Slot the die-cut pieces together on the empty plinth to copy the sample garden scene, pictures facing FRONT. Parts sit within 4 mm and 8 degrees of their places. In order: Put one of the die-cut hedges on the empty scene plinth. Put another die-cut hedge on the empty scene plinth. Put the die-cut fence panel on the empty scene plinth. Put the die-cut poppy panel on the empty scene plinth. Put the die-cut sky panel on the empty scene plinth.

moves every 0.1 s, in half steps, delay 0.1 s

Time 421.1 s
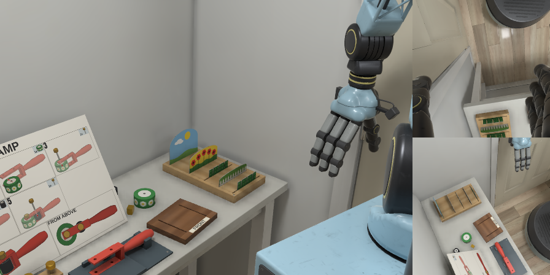C525 R589638538500600500419500442152t500408676i530590678m500590678r470590678e595474473

hold
R497500503500502500500t500503500i500497500m500497500r500497500
R492502506500506500500t500507500i500493500m500493500r500493500
R482506514500510500500t500510500i500490500m500490500r500490500
R472512522500516502500t500510499i500490499m500490499r500490499
R466518531498522501500t500509499i500490499m500490499r500490499
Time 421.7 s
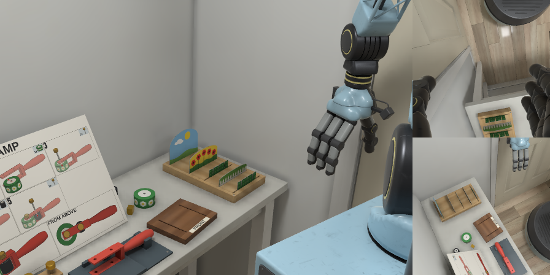C525 R586639541500600500415500447142t500416677i530581679m500581679r470581679e594475475

R462520536498526501500t500508500i500490500m500490500r500490500
R458520535500526502500t500507500i500489500m500489500r500489500
R459520533500526502500t500507500i500489500m500489500r500489500
R458520535500526502500t500507500i500489500m500489500r500489500
R458520535501526502500t500507499i500489500m500489500r500489500
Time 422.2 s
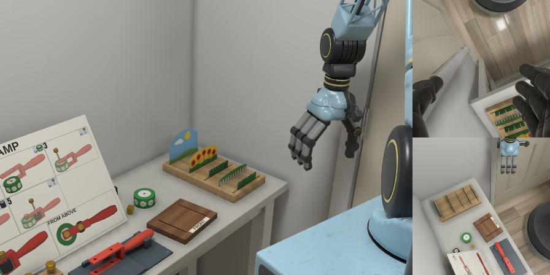C525 R576644550498600499405498468114t500427676i530565678m500565678r470565678e589480485

R458520535501526504500t500508499i500488500m500488500r500488500
R459520533499526504500t500509499i500488500m500488500r500488500
R460522535500526502500t500510500i500488500m500488500r500488500
R460522537501526502500t500510500i500488500m500488500r500488500
R458522535501528502500t500510500i500488500m500488500r500488500
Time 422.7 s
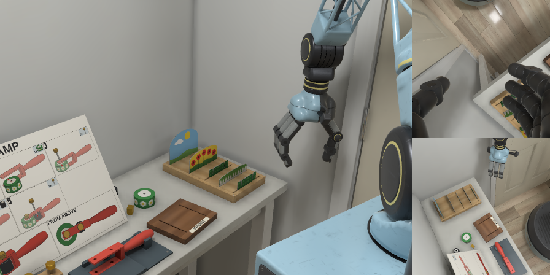C525 R565650560496600499400496493085t500439676i530547678m500547678r470547678e582487494

R461520533501526502500t500510500i500488500m500488500r500488500
R458522535501526502500t500510500i500488500m500488500r500488500
R459522533501526502500t500511500i500488500m500488500r500488500
R458522535501526502500t500512500i500488500m500489500r500489500
R460522535501526502500t500512500i500489500m500489500r500489500
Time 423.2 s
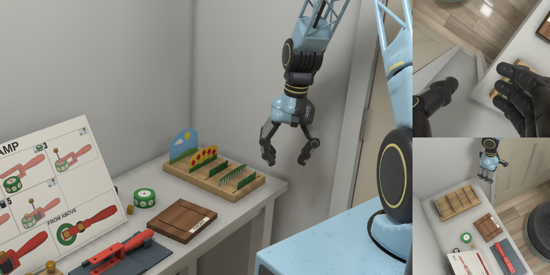C525 R554656569494600501402493518053t500453676i530530678m500530678r470530678e574493502

R461522533501526502500t500512500i500489500m500488500r500488500
R461522533501526502500t500512500i500495500m500495500r500495500
R461524533501528502500t500512500i500495500m500495500r500495500
R459526533501526502500t500512500
R461526533503526503500t500512500
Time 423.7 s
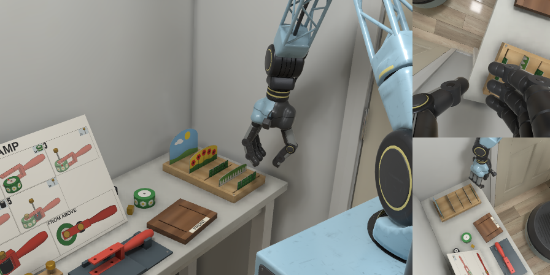C525 R543662579492600503410491542025t500470676i530518678m500518678r470518678e565501508

R463528532503526503500t500502499i500498499m500497499r500497499
R466530529503526503500t500509497i500494498m500494498r500494498
R471532526501524502500t500502500i500499500m500499500r500499500
R477528517502518500500t500503501i500501501m500501501r500501501
R489520510502512500500t500502501m500503501r500503501
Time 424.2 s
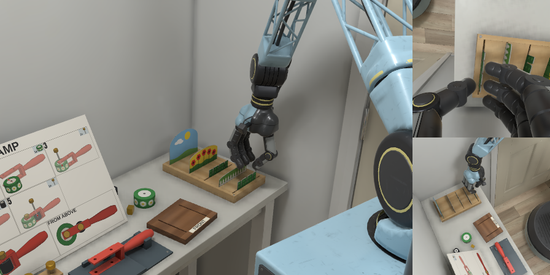C525 R534670587491599506422489561011t500480675i530514677m500514677r470514677e557510513

R495510503502506500500t500505498i500498499m500498499r500498499
R500504500t500502500i500501500m500501500r500501500
hold
R500500500
Rt500499501
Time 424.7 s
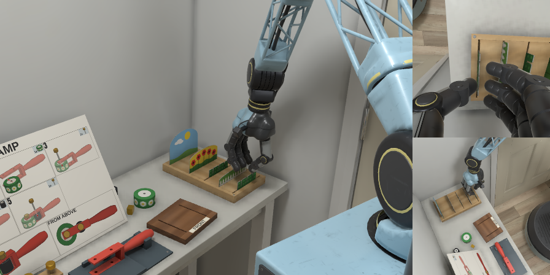C525 R533672588491599507424488564011t500482675i530516678m500516678r470516678e554512515

R502508500
R500520500
R500530500
R500530500
R502530500502500500500
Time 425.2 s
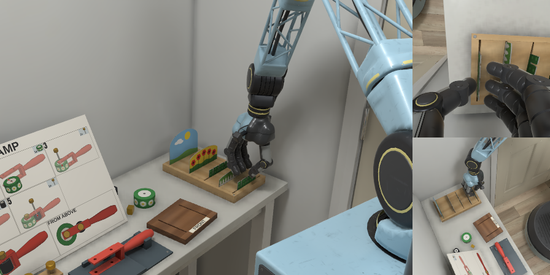C525 R533677588491599507424489564012t500481676i530516678m500516678r470516678e554515516

R500530500
R500524498t500501500
R500518500t500505498i500498499m500498499r500498499
R500510500t500502500i500499500m500499500r500499500
Rt500503499i500498500m500499500r500499500
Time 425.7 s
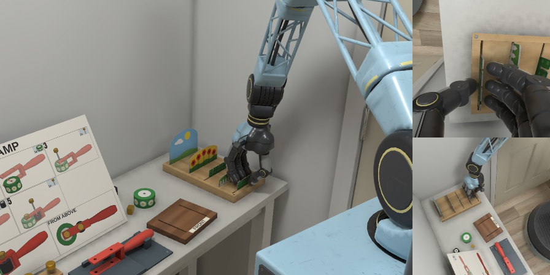C525 R533683588491599508424488564009t500483675i530516678m500516678r470516678e554519519

Rt500508497i500496499m500496499r500496499
Rt500500501i500499500m500499500r500499500
Rt500498501i500497500m500496500r500496500
Ri500497501m500497501r500497501
Ri500496501m500496501r500496501
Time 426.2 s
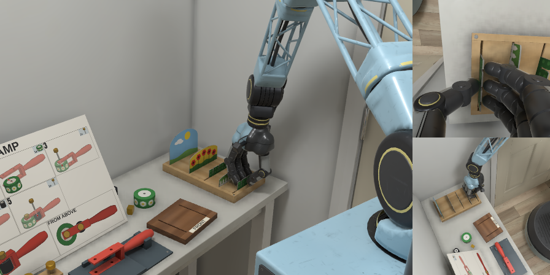C525 R533684588491599508424488564004t500485675i530513678m500513678r470513678e554519520

Ri500496500m500496500r500496500
Rt500501500i500499500m500499500r500499500
R500498500t500509497i500496498m500496498r500496498
R500488500t500516494i500493497m500493497r500493497
R500478500t500520490i500490495m500490495r500490495
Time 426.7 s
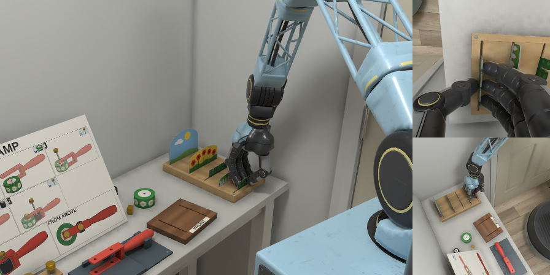C525 R533683588491599508424488564000t500486675i530509678m500509678r470509678e554519520

R500464498t500517492
R500456498i500490496m500490496r500490496
R500460500e495474480
R500474502
R500488502
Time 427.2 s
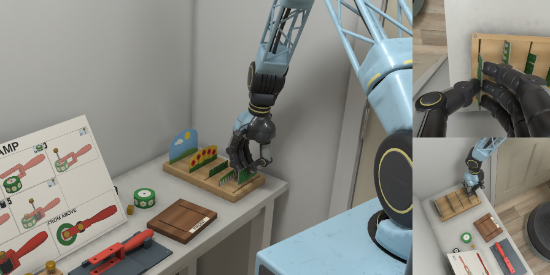C525 R533674588491599508424488564000t500488674i530508677m500508677r470508677e554513515

hold
hold
hold
R497488495500492500500
R492476490500482500500
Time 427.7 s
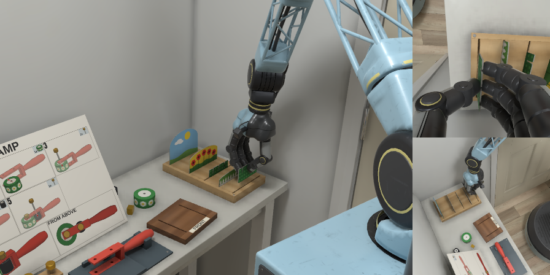C525 R533673588491599508424488564000t500488674i530508677m500508677r470508677e554512515

R479470478500474500500
R468474465500466500500
R459480459500462500500
R457486456500462500500
R455490456498462501500
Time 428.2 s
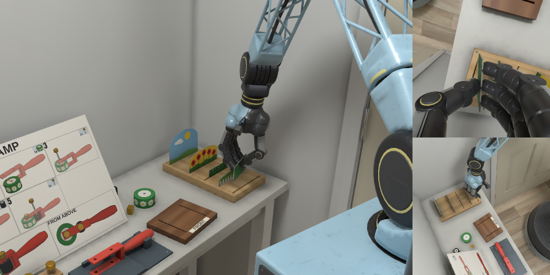C525 R525667580489599506409488540000t500488674i530508677m500508677r470508677e556507511

R455490456498464501500
R458494454500464500500
R455496456500462500500
R455498456500462500500
R457498456498462501500
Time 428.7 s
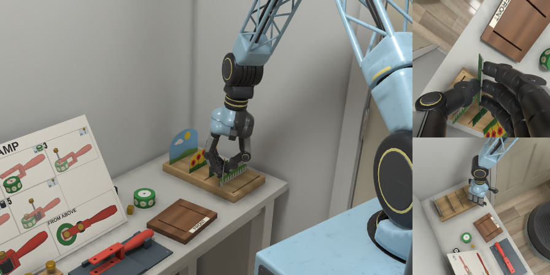C525 R513665568488599501401488506000t500488674i530508677m500508677r470508677e555503508

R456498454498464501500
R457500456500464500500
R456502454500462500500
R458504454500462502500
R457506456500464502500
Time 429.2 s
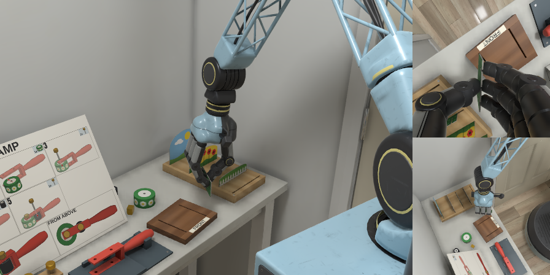C525 R501665556488599497405488471000t500488674i530508677m500508677r470508677e552503506

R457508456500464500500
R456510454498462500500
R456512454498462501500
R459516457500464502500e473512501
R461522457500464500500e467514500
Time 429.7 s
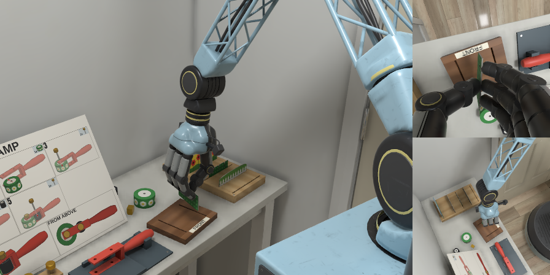C525 R490668544489599492421487441000t500490673i530506677m500507677r470506677e548505507

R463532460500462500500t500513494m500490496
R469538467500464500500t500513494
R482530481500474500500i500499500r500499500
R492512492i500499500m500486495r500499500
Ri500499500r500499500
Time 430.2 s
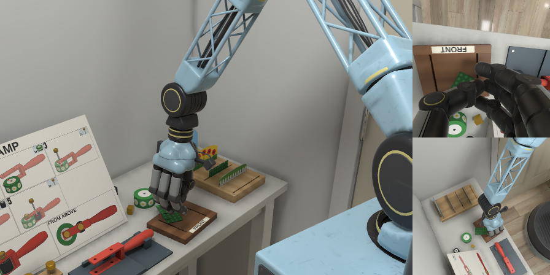C525 R482676536493599490441487420000t500494673i530498674m500511679r470498674e541511509

R502500500t500513494i500499500r500499500
Rt500510495i500500501m500487495r500500501
R500498502500502500500t500506496i500502501m500489496r500502501
R499492504502506499500t500496499i500511503m500498498r500511503
R497488512502512499500t500482502i500518503m500511499r500518503
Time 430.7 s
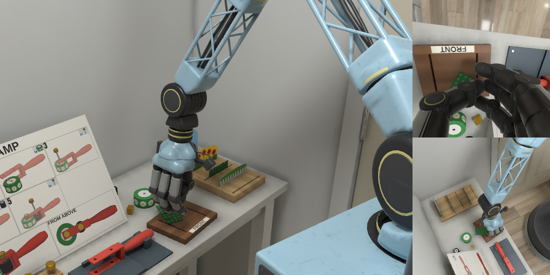C525 R482675536492599490440487421000t500494673i530499674m500511679r470499675e541511509

R493490519503520497500t500478502i500524503m500520500r500524503
R493496529505526495500t500478503m500518501
R490502531505528495500t500486501i500515501r500515501
R490508531505528495500m500503500
R492514531505528495500t500498500
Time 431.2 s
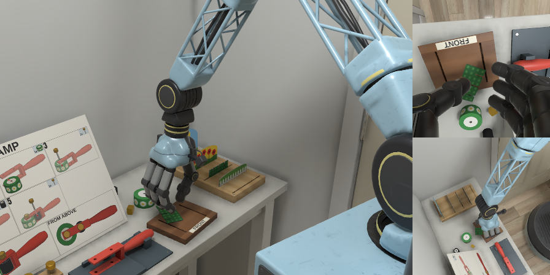C525 R480674543494600495424492435036t500470676i530525678m500529679r470525678e536510506

R491518527506526493500
R491520527504526493500
R494520525503524495500m500499499
R497516520505520497500
R497512512503514497500
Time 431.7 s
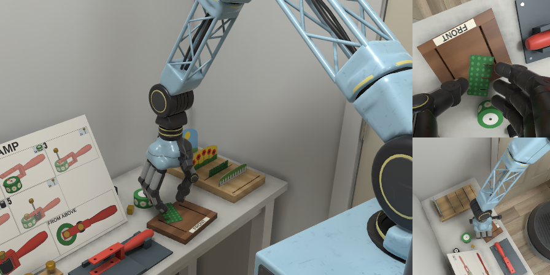C525 R478679550499600499411498455037t500469676i530529678m500529678r470529678e526515505

hold
hold
hold
hold
R500502500
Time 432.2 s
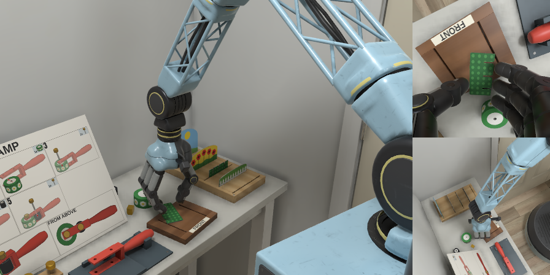C525 R478680551500600500409500459036t500469676i530529678m500528678r470529678e523516504

R500506500
R500508500
R500510500500502500500
R500510500
R500510498
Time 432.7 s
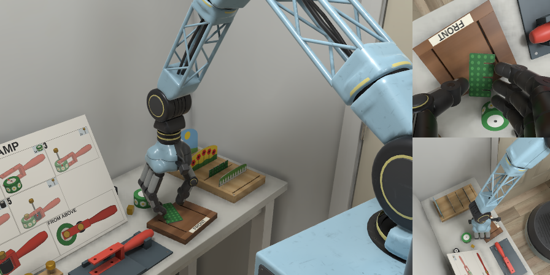C525 R478682551500600500409500459036t500469676i530529678m500528678r470529678e523517505

R500510498
R500510500
R500510500
R500510500
R500508500502500500500
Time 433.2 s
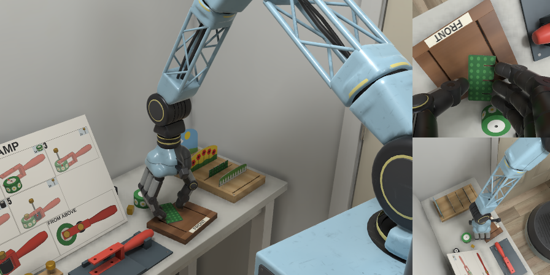C525 R478685551500600500409500459036t500469676i530529678m500528678r470529678e522519505

R500508500
R500510500
R502510500
R500500500
hold
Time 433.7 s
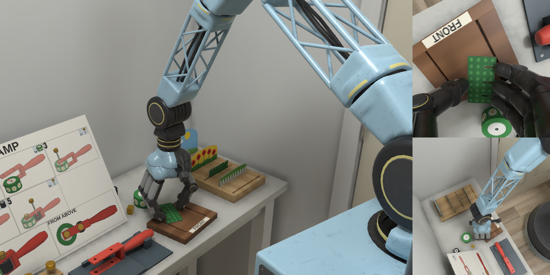C525 R478686551500600500409500459036t500469675i530529678m500528678r470529678e521520506

hold
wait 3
Rt500501500i500498500m500499500r500498500
Rt500505500i500495500m500495500r500494500
R502502500t500508500i500491500m500492500r500491500
Rt500511500i500489500m500489500r500489500
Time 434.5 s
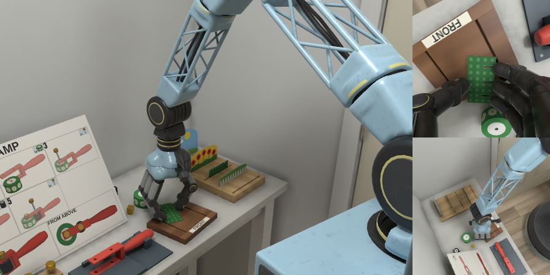C525 R478686551500600500409500459032t500471675i530526678m500526678r470525678e521520506

Rt500510500i500495500m500496500r500495500
Rt500504500i500495500m500496500r500495500
Rt500501499i500499499m500499499r500498499
R498502500t500504498i500497499m500497499r500496499
Rr500497498
hold
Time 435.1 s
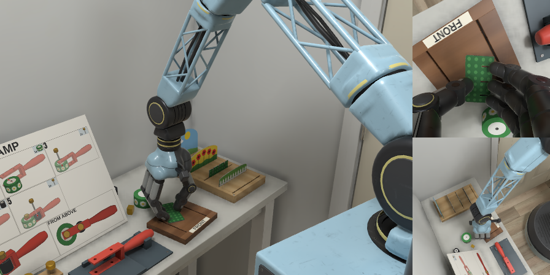C525 R478686551500600501409500459021t500475676i530520678m500520678r470519679e521520505

hold
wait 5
R500496500
R500490500
R500482500
R500476500
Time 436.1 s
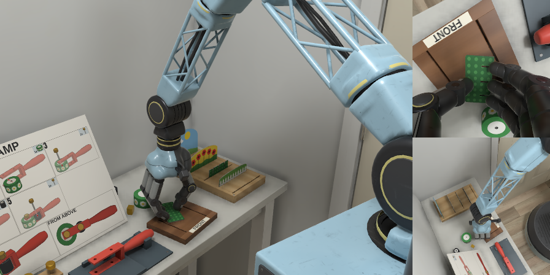C525 R478685551500600501409500459021t500476676i530520678m500520678r470519678e521519505

R500472500
R502472499
R502482500
R500492500
hold
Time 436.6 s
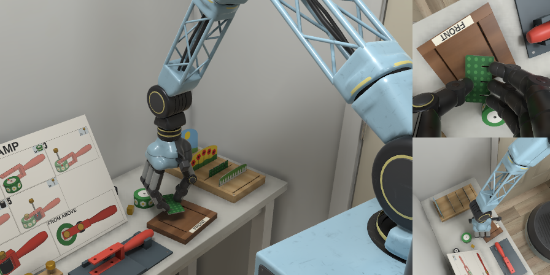C525 R478679551500600501409500459021t500476676i530520678m500520678r470519678e524515503

hold
R505490503
R516478510500498500500
R538470522500490500500
R561468530498482500500
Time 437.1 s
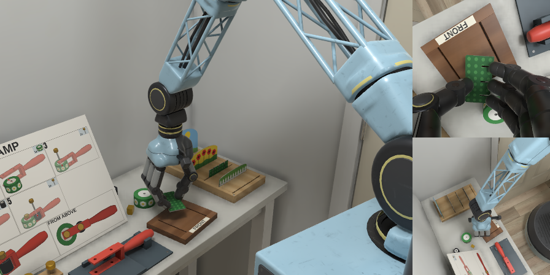C525 R479676552500600501409500459021t500476676i530520678m500520678r470519678e525513503

R576476533498478500500
R582486533500478500500
R581494533500476500500
R582498533498476500500
R584508535498476500500
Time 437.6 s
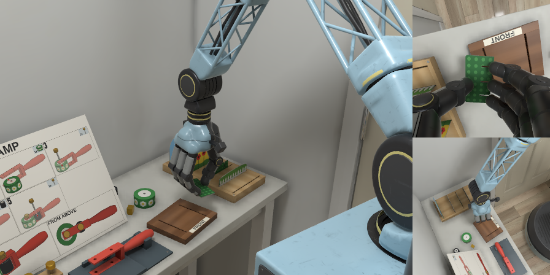C525 R499671560500600500419500442021t500476676i530520678m500520678r470519678e542509508

R577516538500476500500
R567528544500478500500
R555536545500478500500
R535538533500486500500
R514528518502494500500
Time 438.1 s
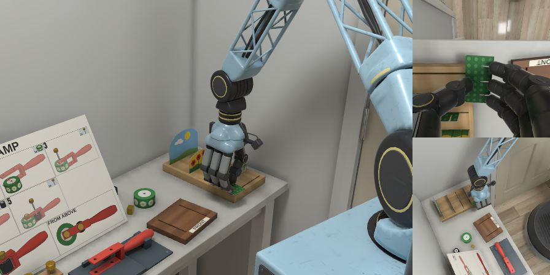C525 R518677571500600499433500425021t500476676i530520678m500520678r470519678e557514517

R501516504502498499500
R500504502
hold
hold
hold
